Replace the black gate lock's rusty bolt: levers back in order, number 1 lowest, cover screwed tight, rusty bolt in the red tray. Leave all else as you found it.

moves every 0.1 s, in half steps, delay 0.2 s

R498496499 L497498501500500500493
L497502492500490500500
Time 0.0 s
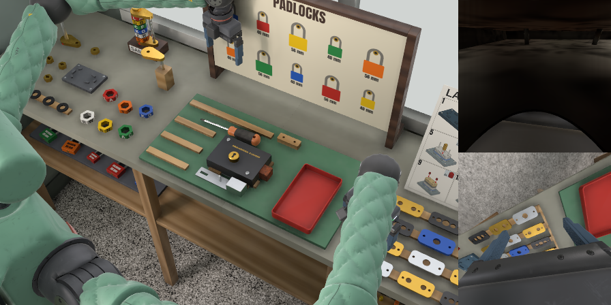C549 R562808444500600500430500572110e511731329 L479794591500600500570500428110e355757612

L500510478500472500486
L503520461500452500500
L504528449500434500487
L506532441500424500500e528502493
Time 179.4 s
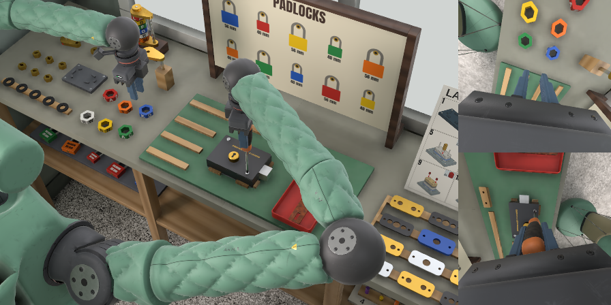C549 R493794507500600500462500408029e538736389 L416804564500600500542500591023e298759608

R495502497502612501500e493480506
R494502499502612501500
R496502500501612503500
R496502500500612500500e489474510
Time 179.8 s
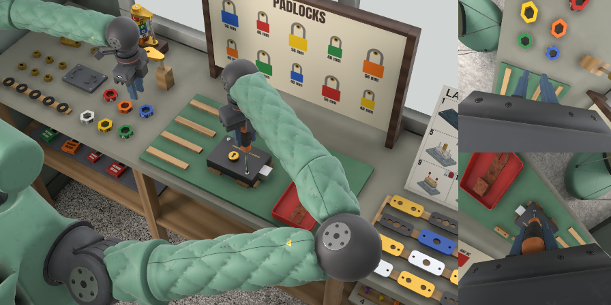C549 R492794506501600500406501467029e535732388 L416804564500600500542500591023e298759608

R494502499500612500500
R496502500500612500500
R496502500502616501500e482466509
R496502500500602500500
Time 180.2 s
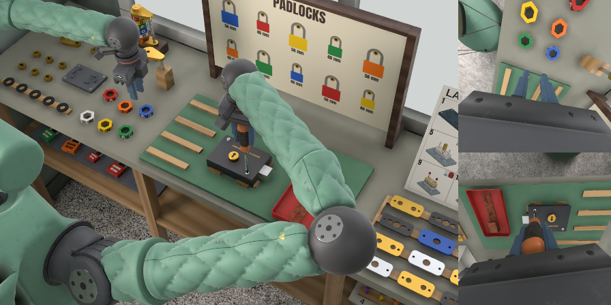C549 R492794506500600500411500546029e532726388 L416804564500600499542501591023e298759608

R496502500500584500500
R496502500500554500500e494484513
hold
hold
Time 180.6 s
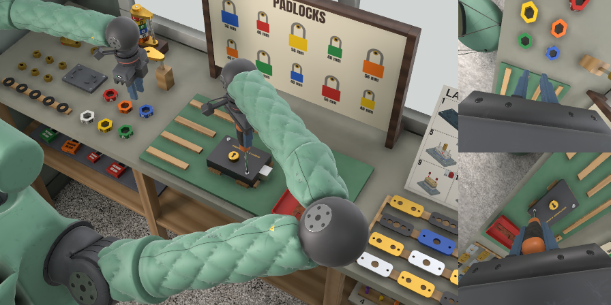C549 R492794507501600500457500590029e528718388 L416804564500600500542500591023e298759608

R498502499502508501500
R498502499500520500500
R497502501500534500500
R496502500500540500500
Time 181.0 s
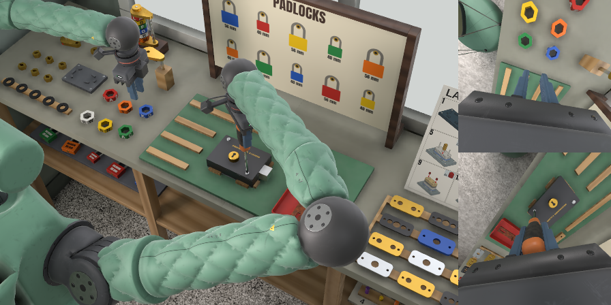C549 R492794507500600500463500593029e528718387 L416804564500600500542500591023e298759608

R496502500500538500500
R498502499502526501500
hold
hold
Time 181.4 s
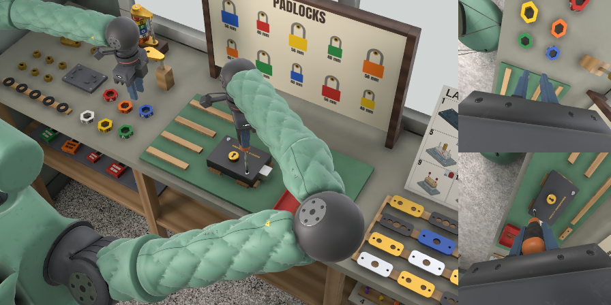C549 R492794507501600500484500599029e526715388 L416804564500600500542500591023e298759608

hold
R496502500500494500500
R496502500500484500500
R496500498500488500500
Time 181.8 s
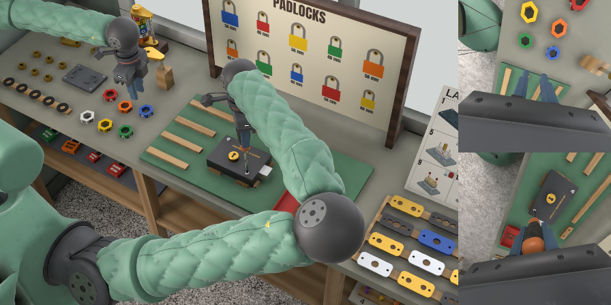C549 R492794507500600500485500599029e526715387 L416804564500600500542500591023e298759608

R498496499
R498494499
R496492498
R496490498
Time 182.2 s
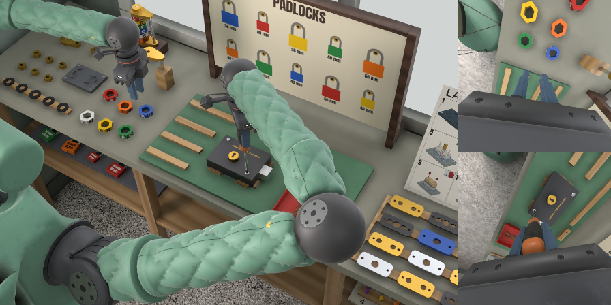C549 R492794507500600500478500598029e527715387 L416804564500600499542500591023e298759608

R496490500500498500500
R497492501
R498494499
hold
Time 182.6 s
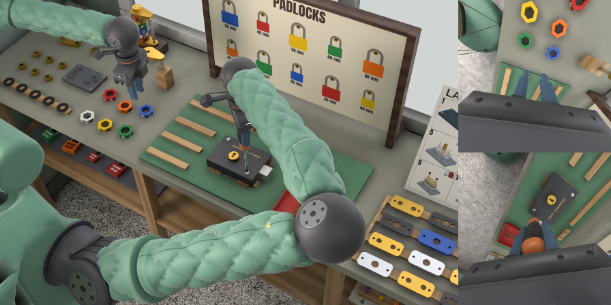C549 R492792507500600500478500597029e526715387 L416804564500600500542500591023e298759608

hold
hold
R496480500e502500510
R496464500500494500500
R495460506500470500500
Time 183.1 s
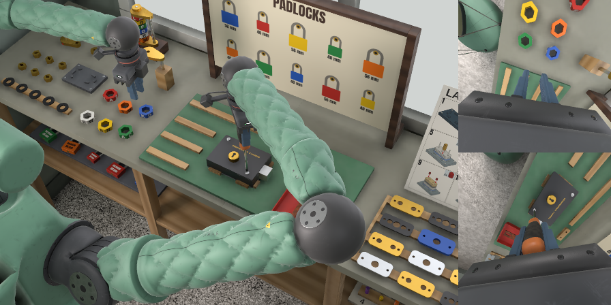C549 R492792507500600500478500597029e526715387 L416804564500600500542500591023e298759608

R491468514500442500500
R488482521500420500500e513512537
R487492523500410500500e520520543
R489498523500402500500e520522543
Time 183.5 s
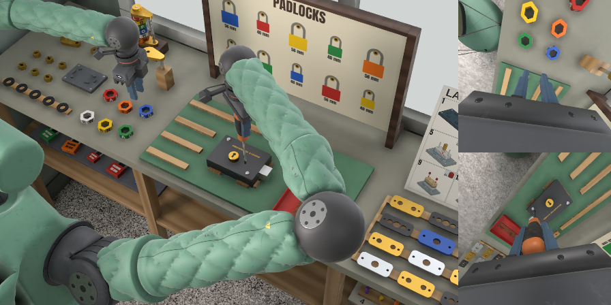C549 R491785509500600500450500587029e526715388 L416804564500600500542500591023e298759608

R489498523500398500500e517518543
R486496524500396500500e516518545
R485496526500398500500e515518547
R487498527500398500500e514520549
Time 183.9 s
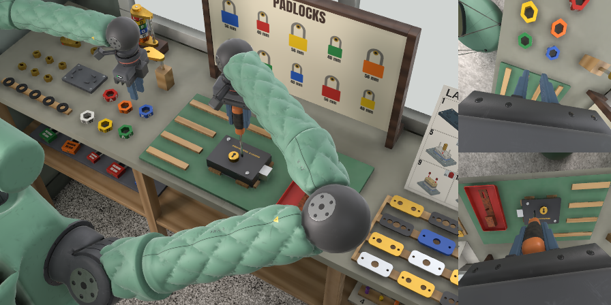C549 R489785514500600500405500530029e530719395 L416804564500600500542500591023e298759608

R488498525500398500500e514520544
R488496525502396501500e513520544
R487496527502394501500e512520545
R487496527501396498500e511518547
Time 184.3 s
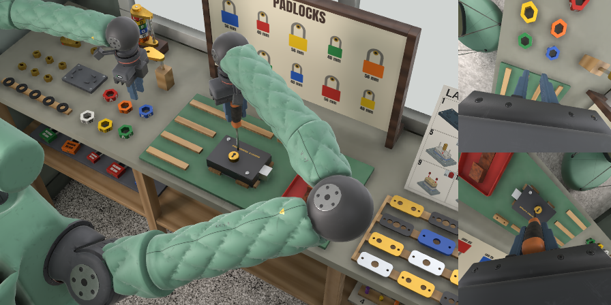C549 R487785520500600499411500455029e533723402 L416804564500600500542500591023e298759608

R487498527501396498500e510520549
R487498527500396500500e508520548
R487496527500396500500e508520548
R487496527500398500500e506520547
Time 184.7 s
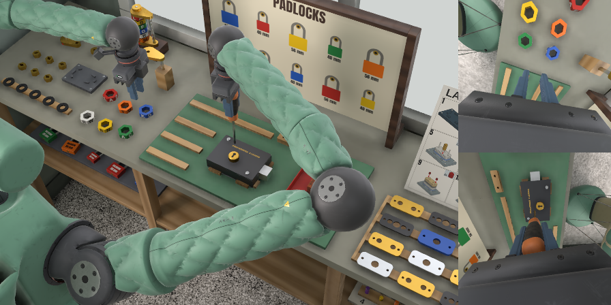C549 R484785526500600500468500405029e535727410 L416804564500600500542500591023e298758608

R486496529500396500500e506520547
R486498529500396500500e506522547
R487496527500398500500e503514546
R486502524500408500500e488480534
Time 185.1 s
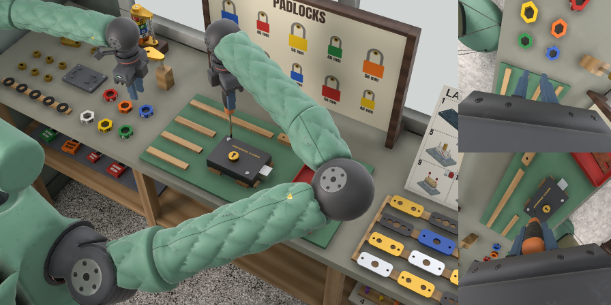C549 R482785533500600500544500410029e537731418 L416804564500600500542500591023e298759608

R488506521502420501500e479462525
R490514511503452499500e489482519
R495522502501480498500e500506518
R500518500500494500500
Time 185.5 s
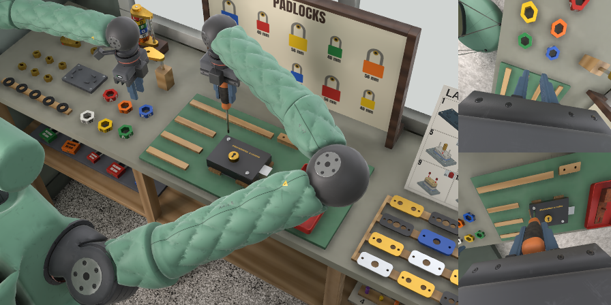C549 R480786538500600500589500454029e535727424 L416804564500600499542500591023e298758608

hold
hold
R496496498
hold
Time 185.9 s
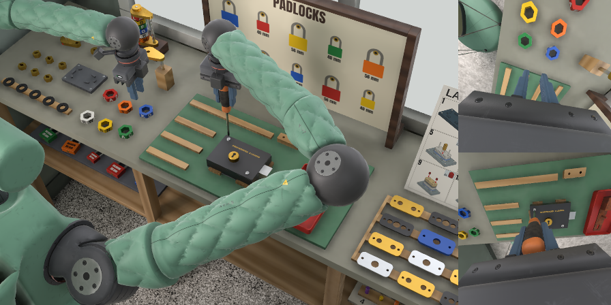C549 R480790538500600500591500458029e535728425 L416804564500600499542501591023e298758608

hold
hold
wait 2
R497498496500516500500
R497500496500534500500
